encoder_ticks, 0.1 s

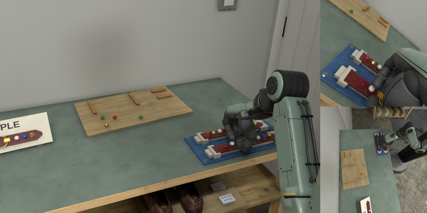R joints 40 -7 141 12 -98 -15, 402 -189 884, 0 0 -100, 94 -33 0, 8, tips 22 37 128, 24 76 130, 8 52 90, -13 48 79. Torso joints 598. Base. Camera -10 431 1393, 68 -56 -48, -64 -77 -1
2500,1966,3653,2184,930,1880,8,22,37,128,24,76,130,8,52,90,-13,48,79,598,0,0,2048

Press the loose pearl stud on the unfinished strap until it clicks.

2503,1957,3653,2186,936,1876,8,22,37,128,24,76,130,8,52,89,-13,48,79,598,0,0,2048
